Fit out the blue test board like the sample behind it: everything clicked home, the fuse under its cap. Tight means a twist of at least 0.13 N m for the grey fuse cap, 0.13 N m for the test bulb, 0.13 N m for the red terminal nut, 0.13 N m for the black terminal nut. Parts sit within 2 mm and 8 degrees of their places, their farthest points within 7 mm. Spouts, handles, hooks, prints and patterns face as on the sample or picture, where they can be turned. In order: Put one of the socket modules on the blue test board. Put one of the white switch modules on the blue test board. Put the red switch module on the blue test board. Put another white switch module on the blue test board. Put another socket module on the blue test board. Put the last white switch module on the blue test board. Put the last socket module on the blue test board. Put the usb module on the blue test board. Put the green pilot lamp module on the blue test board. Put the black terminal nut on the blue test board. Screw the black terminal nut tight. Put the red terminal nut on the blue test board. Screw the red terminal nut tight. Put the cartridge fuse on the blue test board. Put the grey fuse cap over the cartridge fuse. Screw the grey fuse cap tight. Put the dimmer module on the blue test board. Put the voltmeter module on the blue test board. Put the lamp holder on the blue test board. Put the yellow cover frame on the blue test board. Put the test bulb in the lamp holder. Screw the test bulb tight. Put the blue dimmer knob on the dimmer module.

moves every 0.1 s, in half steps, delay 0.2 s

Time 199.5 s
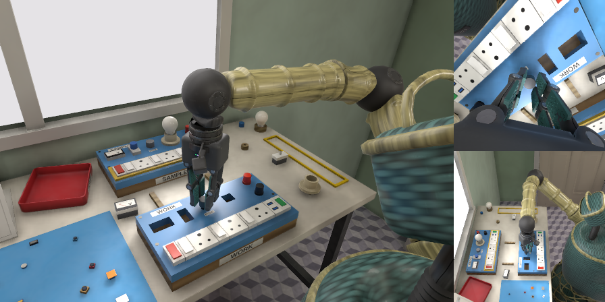C531 R492608380500600500408500538021e597563437

R500504500500546500500e511478488
R501504498500592500500e522450469
R501504498502610501500e527434455
R501504498502612501500e526432450
R501504498500612500500
R500504500500612500500e522430437
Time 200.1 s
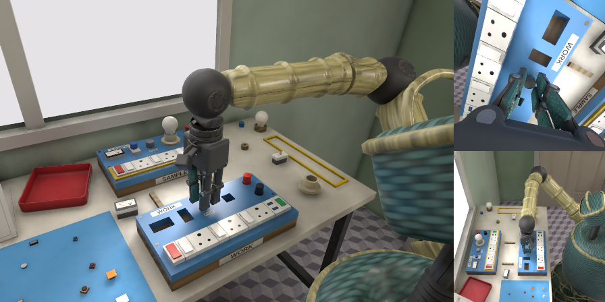C531 R492608380500600500440500580021e601555431

R498504499503612500500e517434434
R498504499501612498500
R500504500501614498500e514434424
R500504500503612500500
R500504500501612498500e507436414
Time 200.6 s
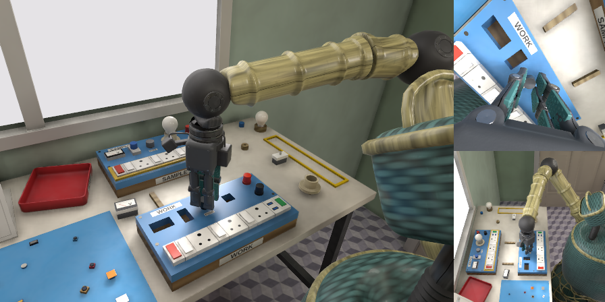C531 R492608380500600499538501592021e607537415

R500504500501612498500e502442411
R500504500501614498500e499444404
R500504500501612498500e494446398
R500504500501612498500e488448391
R501504498501612498500e484454388
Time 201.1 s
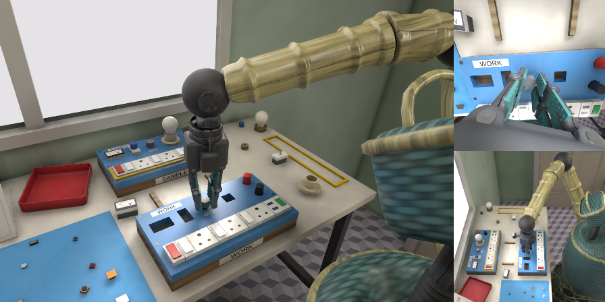C531 R492608380500600499599500514021e609521392

R501504498501614498500e479462385
R500504500501606498500
R500504500501566498500
hold
hold
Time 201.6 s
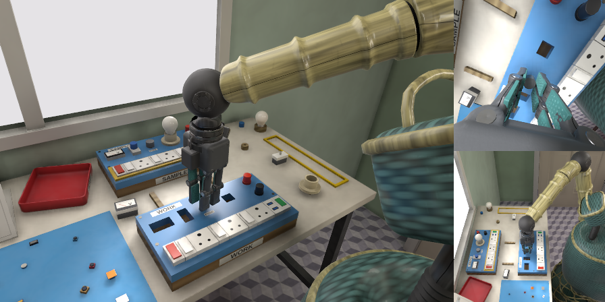C531 R492608380499600499563500422021e605510363

hold
R500504500501500498510
hold
hold
hold
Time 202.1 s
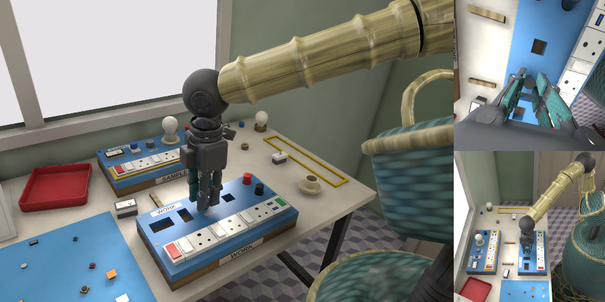C531 R492608380499600500555500416029e604509359

R501498498498476499500e507508535
R500496500498430499500
R500498503500398500500e520530610
R500498500500390500500
R498500499500388500500e512546611
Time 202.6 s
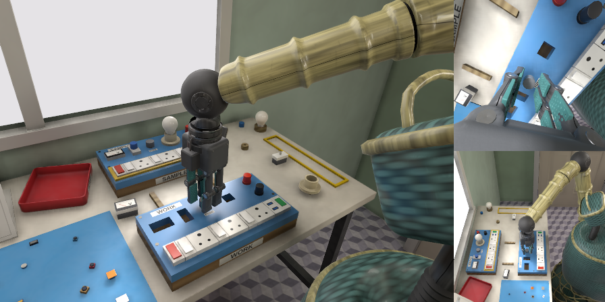C531 R492608380500600500579500439031e605511366

R498500499498388499500
R499500502498390499500e503556603
R500500500500390500500
R500502500500388500500e496560593
R501500498498390499500
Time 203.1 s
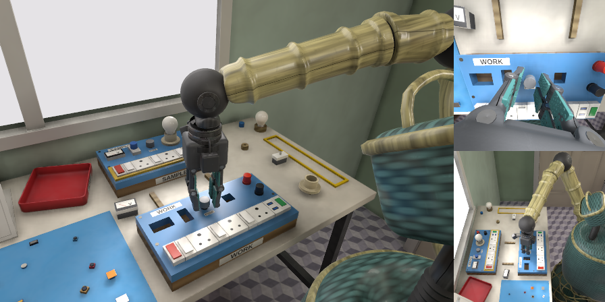C531 R492607380500600500592500538031e608523395

R500502500498390499500e487566581
R500502500498388499500
R500500500500388500500e479568571
R500500500500388500500
R500502500500390500500e476568559
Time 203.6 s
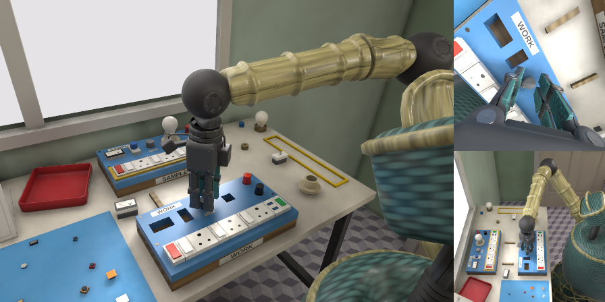C531 R492608380500600500513500599031e606540418

R498502499500390497500e471572555
R498500499500388497500e470570550
R501500498500388500500e471570545
R501500498500388500500
R500502500501388498500e467568536
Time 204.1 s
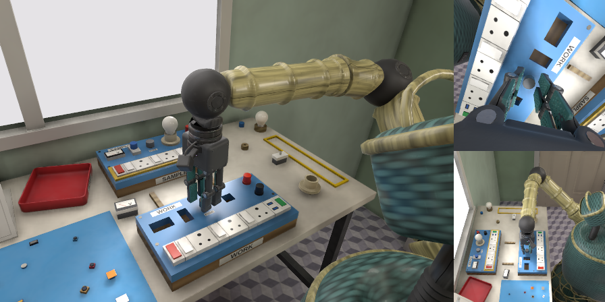C531 R492607380500600500421500561031e600558433

R498502499501414498486
R500502500498458499500
hold
R500500500500500500500
hold
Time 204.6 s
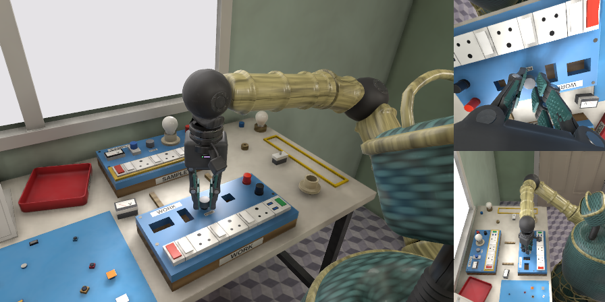C531 R492608380500600500400500494021e593572441

hold
R501500498500526500500e505486493
R501500498500570500500e517460480
R500500497500600500500e527438468
R500500497500610500500e529430459
R500500497500612500500e528430456
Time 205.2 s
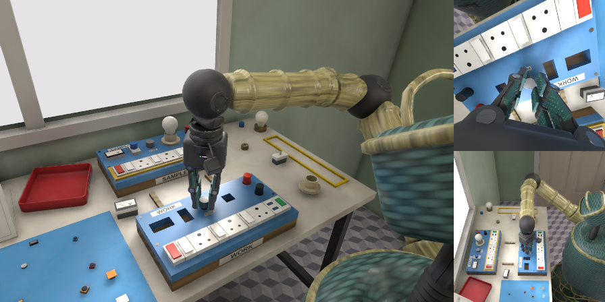C531 R492608380500600500402500518020e595569440

R498500499500612500500e526430452
R498500499500612500500e525430447
R498500499502612501500e523432443
R498500499502612501500
R498500499500612500500e518432432
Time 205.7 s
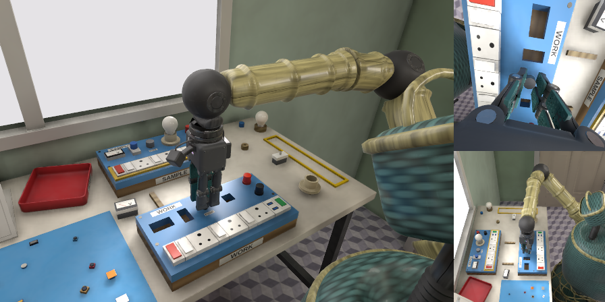C531 R492608380500600500466500594020e603550428

R498500499501612498500e515436430
R498500499501612498500e511436425
R498500499503612500500e509436418
R498500499503612500500
R498500499501612498500e502440406
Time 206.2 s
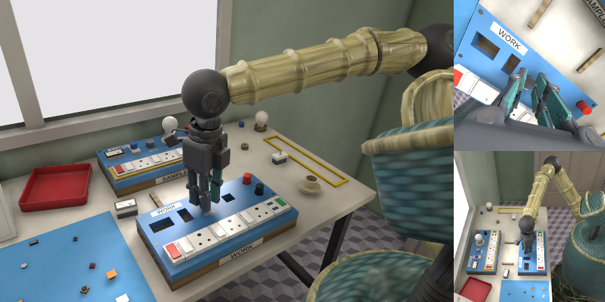C531 R492608380500600499565500576020e607532410

R498500499501612498500
R500500500501610498500e494448398
R498500499503612500500e489454394
R500500500501612498500
R500500500501612498500e477462383
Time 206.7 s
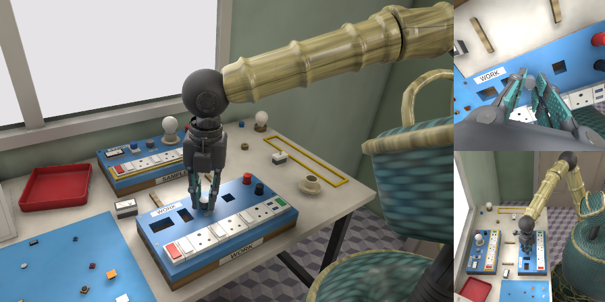C531 R492608380500600499598500482020e608517384

R500500500502586497500
R500500500501540498500
R500500500501510498500
hold
hold
